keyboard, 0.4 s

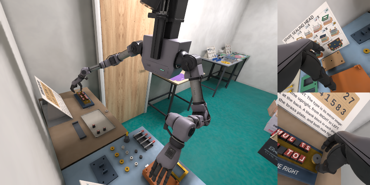R -582 734 1190, 0 100 0, -82 0 -57, 50, tips 15 14 125, 23 80 125, 5 79 125, -11 40 66, -27 38 59. L 147 596 344, 0 100 0, 69 0 72, 96, tips 15 12 123, 26 -105 124, 5 -106 125, -16 -106 122, -40 -102 103. Base. Camera 795, 4 51 86, 100 -8 0

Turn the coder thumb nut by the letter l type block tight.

R> d1 s4
